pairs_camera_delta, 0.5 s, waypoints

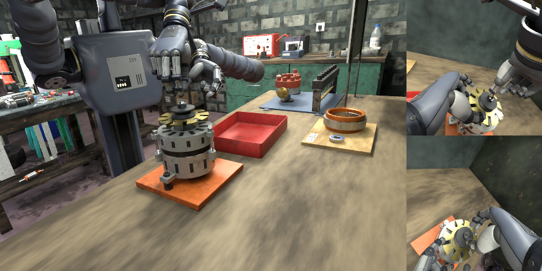R -51 -105 572, 9 92 37, -28 38 -88, 29, tips 15 25 124, 24 69 125, 6 69 125, -10 40 66, -21 39 60. L -18 -105 629, -41 78 -48, -85 -13 52, 46, tips 15 -5 124, 15 -88 125, 6 -43 74, -10 -40 66, -21 -39 60. Camera 345, -9 -92 -37

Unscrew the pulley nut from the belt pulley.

R: position x=+1 y=+26 z=+13 grip=-3 thumb thumb_x=+0 thumb_y=+1 thumb_z=+0 index index_x=+0 index_y=-2 index_z=+0 middle middle_x=+0 middle_y=-1 middle_z=+0 ring ring_x=+0 ring_y=+0 ring_z=+0 little little_x=+0 little_y=+0 little_z=+0 | L: position x=-22 y=+37 z=-21 rotation rx=+0.1 ry=+0.0 rz=+0.0 grip=-1 thumb thumb_x=+0 thumb_y=+0 thumb_z=+0 index index_x=+0 index_y=+1 index_z=+0 middle middle_x=-1 middle_y=+1 middle_z=+0 ring ring_x=+0 ring_y=+1 ring_z=+0 little little_x=+0 little_y=+1 little_z=+0
